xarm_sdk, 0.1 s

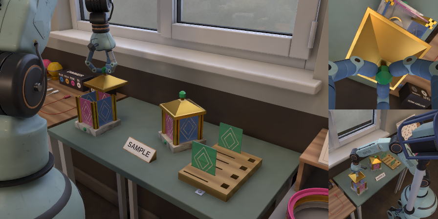R 451 310 208, 1 0 -100, 2 100 0, 17, tips 0 -17 131, 15 8 131, -14 8 132. Base. Camera -244 -576 547, 69 60 -41, 65 -76 -1
arm.set_servo_cartesian([451.1, 310.4, 208.4, 179.8, 0.7, 178.7])
arm.set_gripper_position(104)
arm.move_thumb(0.0, -16.7, 131.3)
arm.move_index(15.0, 8.3, 131.4)
arm.move_middle(-14.0, 8.0, 131.5)
base.move(0.0, 0.0, 0.0)

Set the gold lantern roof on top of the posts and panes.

arm.set_servo_cartesian([416.9, 320.6, 198.4, 179.8, -0.1, 180.2])
arm.set_gripper_position(11)
arm.move_thumb(0.0, -13.5, 129.3)
arm.move_index(9.9, 5.5, 128.2)
arm.move_middle(-9.0, 5.8, 128.4)
base.move(0.0, -0.1, 0.0)
